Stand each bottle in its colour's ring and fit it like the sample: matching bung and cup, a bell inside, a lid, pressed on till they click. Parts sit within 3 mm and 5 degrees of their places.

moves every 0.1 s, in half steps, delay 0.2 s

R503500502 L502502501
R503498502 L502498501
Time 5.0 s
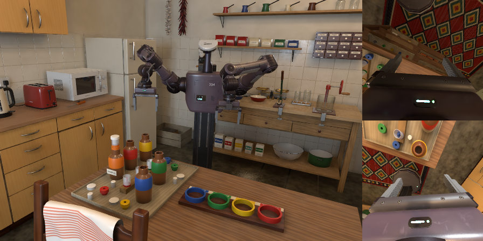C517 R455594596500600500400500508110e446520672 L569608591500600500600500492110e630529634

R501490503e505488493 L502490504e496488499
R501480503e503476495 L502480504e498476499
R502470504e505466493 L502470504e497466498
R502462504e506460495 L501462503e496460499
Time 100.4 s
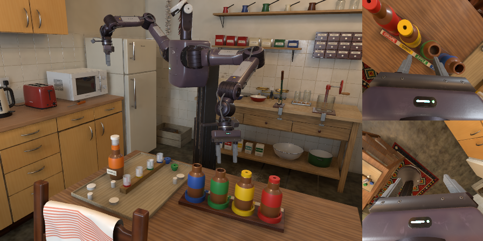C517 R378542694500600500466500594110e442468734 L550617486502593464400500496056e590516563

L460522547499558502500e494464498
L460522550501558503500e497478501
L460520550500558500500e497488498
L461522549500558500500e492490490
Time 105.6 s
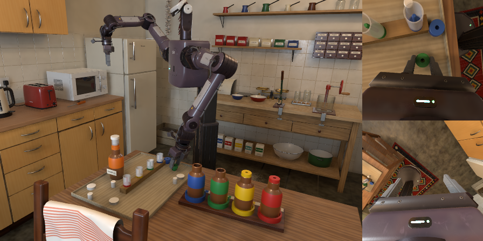C517 R378542694500600500466500594110e442468734 L497654550474593525569500572036e551523527

L535448474501486498500
L545460460498476499500
L545470460498470499500
L538474466498466499500
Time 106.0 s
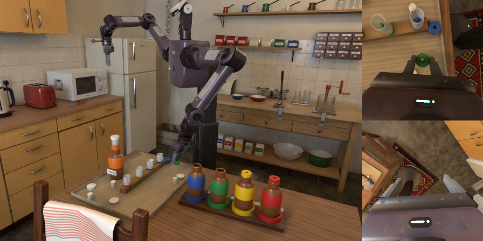C517 R378542694500600500466500594110e442468734 L503643544473594523563500577036e563514534

L534478468498464499500e544474535
L537478467499464497500
L537478467499466497500
L536478469499466497500
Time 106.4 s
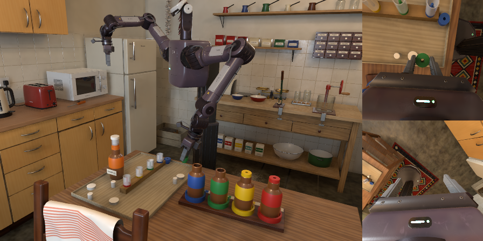C517 R378542694500600500466500594110e442468734 L511638537469594515544500590036e570509539

L536478469499464497500
L539478469499464497500
L537478467498466499500e530484541
L537478467498466499500
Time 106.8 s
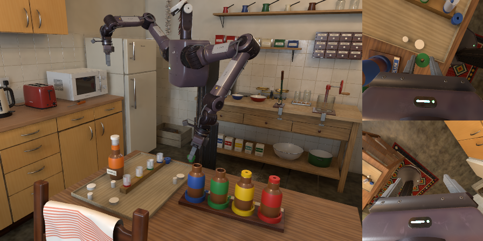C517 R378542694500600500466500594110e442468734 L520632529469595505514499599036e578503548

L537476467499464497500
L537478467501464496500
L536480466499466497500
L533480462499466497500e516494526
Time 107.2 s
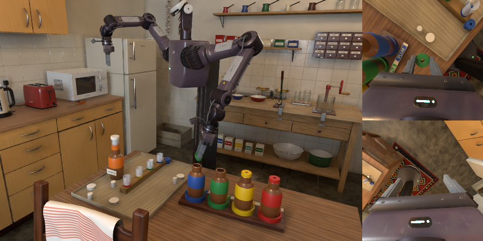C517 R378542694500600500466500594110e442468734 L527627522469595497490500600036e582501554

L533480462501464498500
L531480463501466498500
L529482462499466497500
L529484462499464497500
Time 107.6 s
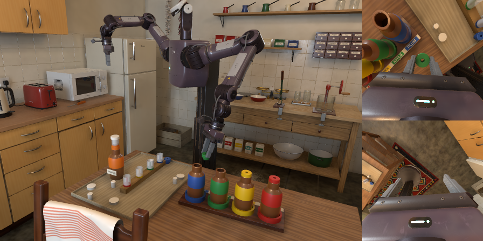C517 R378542694500600500466500594110e442468734 L536621513474596489461500592036e585499560

L527482458501464498500
L525484457501466498500e503506502
L524484456501466498500e503508499
L524486456502466497500e497506491
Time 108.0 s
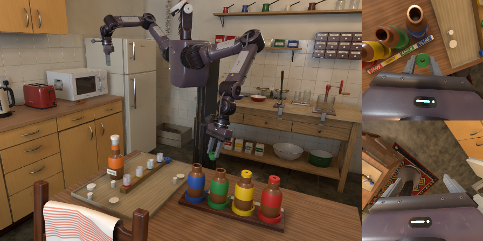C517 R378542694500600500466500594110e442468734 L541618505478596484440500580036e586499561

L520486450501466498500e495508487
L519486448501468498500
L517486448501476498500
L515488454501484498500
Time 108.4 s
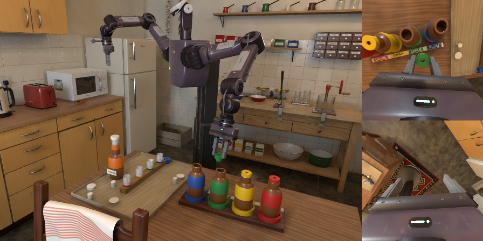C517 R378542694500600500466500594110e442468734 L546614494485597480421500561036e586502559

L510492468
L506496480
L505498493
hold
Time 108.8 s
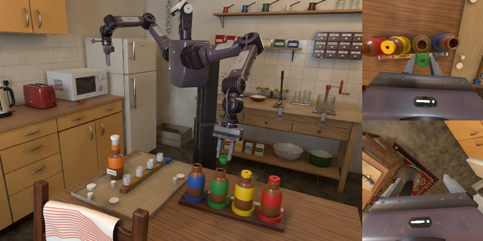C517 R378542694500600500466500594110e442468734 L549612483488597480413500550036e583503555

hold
hold
hold
hold
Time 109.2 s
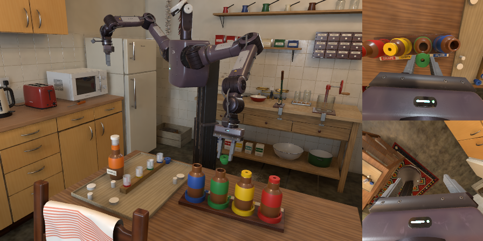C517 R378542694500600500466500594110e442468734 L549611482488597479413500550036e582503554

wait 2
L498502496
L495506489
L488512479
L484516474
L486512478
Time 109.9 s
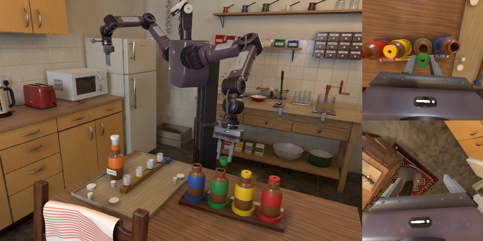C517 R378542694500600500466500594110e442468734 L548612480488597480413500550036e581503553

L490508486497498501500
L495506494
L498504499
L501504498
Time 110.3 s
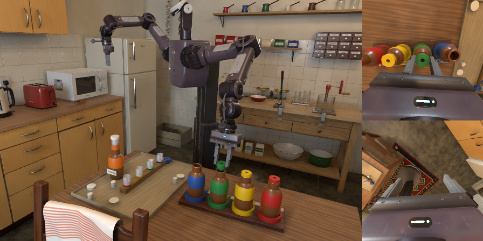C517 R378542694500600500466500594110e442468734 L545615475488597479413500549036e578506548

L499504497
L500506500496500502500
L501508503491496506500e516506516
L502510504488484506500e523510523
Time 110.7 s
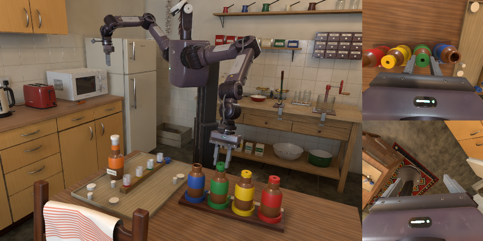C517 R378542694500600500466500594110e442468734 L545615474488597478413500549036e578506547

L502512504488472506500e521512522
L503512502491466506500e514512515
L503514502497464505500e509510508
L503506499499464502500e505510503
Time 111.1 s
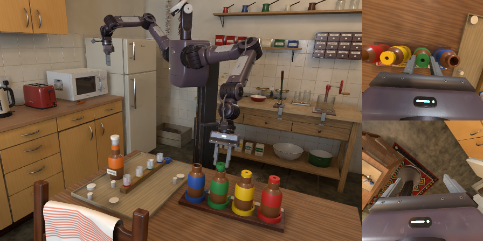C517 R378542694500600500466500594110e442468734 L545615475488594467407501536036e582508551

L503500502498464499500
L503500502498462499500
L502500504500462500500
L503500502500464500500
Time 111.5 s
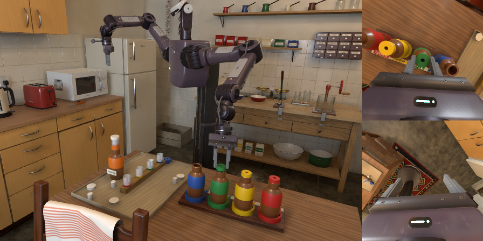C517 R378542694500600500466500594110e442468734 L545617475497593464400500508036e582511552

L503502502500464500500
L502502504500464500500
L501502503500464500500e489514485
L502502501500464500500
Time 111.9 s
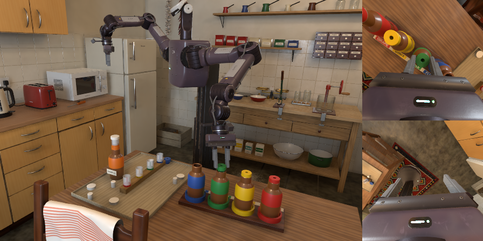C517 R378542694500600500466500594110e442468734 L546617475507593465402500480036e581512549

L502502501500464500500
L501502503500462500500
L501502503500464500500
L503502502500480500500
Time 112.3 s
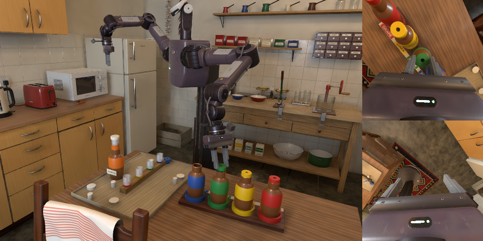C517 R378542694500600500466500594110e442468734 L546617475517593468412500453036e578515545

L503502502500494500500
hold
hold
L503512502
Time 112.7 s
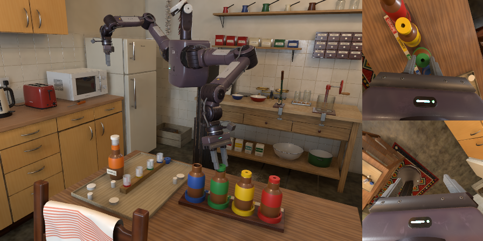C517 R378542694500600500466500594110e442468734 L546617475521593471418500442036e575516543

L503522502e495508494
L503530502e495512494
L503536502
L503542502
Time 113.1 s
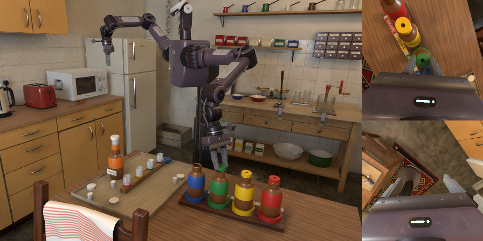C517 R378542695500600500466500594110e442468734 L546618475521593469418499442036e575517543

L503546502
hold
L503538502
hold
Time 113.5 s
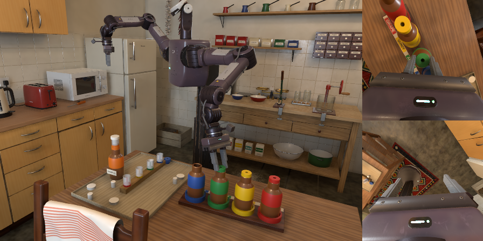C517 R377542695500600500466501594110e442468734 L546619475521592468419499442036e574517542

hold
L503520502
L503506502506500502518
L503502502
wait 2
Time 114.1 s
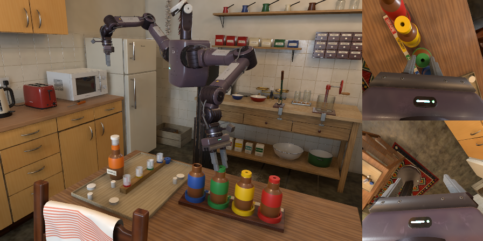C517 R378542694500600500466500594110e442468734 L546619475521593469419499442036e575517543

hold
hold
L501500503
L501492503
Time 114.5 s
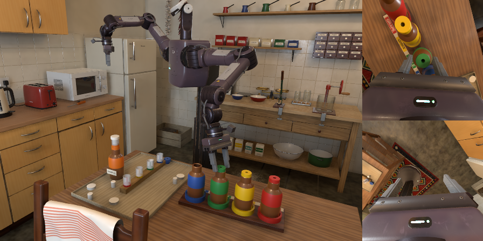C517 R378542694500600500466500594110e442468734 L546619475521593470419500442054e575517543

L499480504
L496470512
L490466525
L478482543500506500500
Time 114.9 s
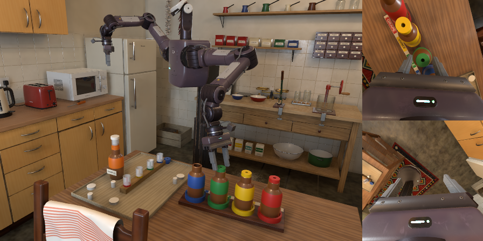C517 R378542694500600500466500594110e442468734 L546617475521593471419500442054e576516543

L466504559502514501503e514502515
L459516569502522501500e516502519
L456520574502530501500e515496517
L456520577502534501500e513492516
